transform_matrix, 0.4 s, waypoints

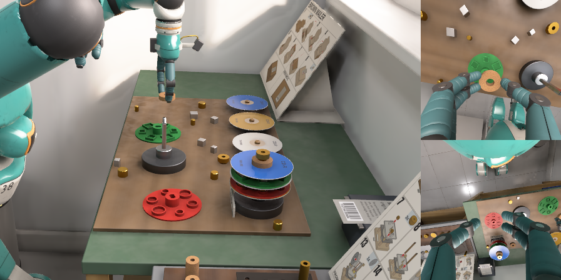R 303 -21 307, 0 0 -100, 0 100 0, 37, tips 0 -28 145, 12 27 147, -12 27 147. L 400 304 126, 0 0 -100, 27 -96 0, 33, tips 0 25 145, 12 -24 146, -12 -25 146. Base. Camera 571 -882 567, -5 90 -43, 100 7 5
right matrix: -1.000 0.001 0.001 0.303 0.001 1.000 0.000 -0.021 -0.001 0.000 -1.000 0.307; gripper: 0.037; thumb: 0.000 -0.028 0.145; index: 0.012 0.027 0.147; middle: -0.012 0.027 0.147
left matrix: 0.963 0.269 -0.001 0.400 0.269 -0.963 0.000 0.304 -0.001 0.000 -1.000 0.126; gripper: 0.033; thumb: 0.000 0.025 0.145; index: 0.012 -0.024 0.146; middle: -0.012 -0.025 0.146
base: 0.000 0.000 0.000

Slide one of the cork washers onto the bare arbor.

right matrix: -1.000 0.001 0.000 0.303 0.001 1.000 0.001 -0.021 0.000 0.001 -1.000 0.307; thumb: 0.000 -0.028 0.146; index: 0.012 0.026 0.147; middle: -0.012 0.026 0.147
left matrix: 0.963 0.270 -0.003 0.416 0.270 -0.963 -0.003 0.158 -0.004 0.002 -1.000 0.152; gripper: 0.018; thumb: 0.000 0.020 0.144; index: 0.012 -0.022 0.146; middle: -0.012 -0.021 0.146
